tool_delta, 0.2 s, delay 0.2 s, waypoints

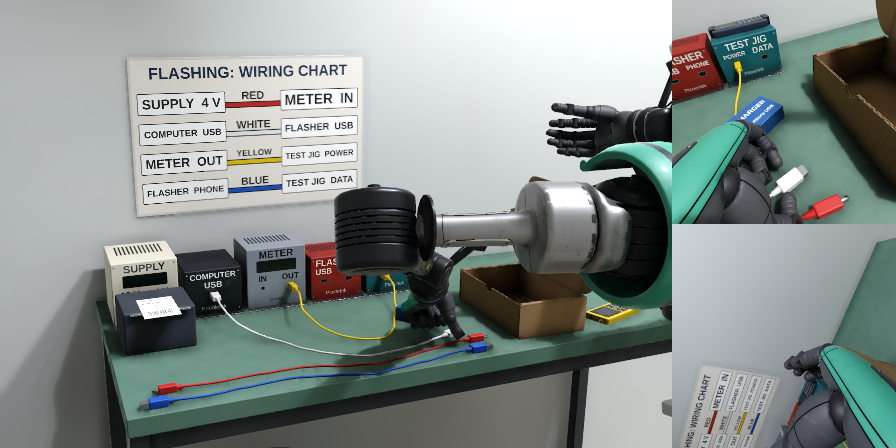R 385 150 1343, -95 -11 29, 22 39 89, 96, tips 15 -12 123, 21 106 124, 4 106 125, -13 107 122, -28 104 102. L 202 518 1269, 43 89 16, 34 1 -94, 17, tips 17 -25 107, 17 -69 108, 7 -43 74, -10 -40 66, -21 -39 60. Base. Camera 527, 0 25 97, 100 0 0

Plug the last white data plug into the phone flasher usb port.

R500500500 L496500507500500500499t500500500i500500500m500500499r500500501l500500500 B500500500
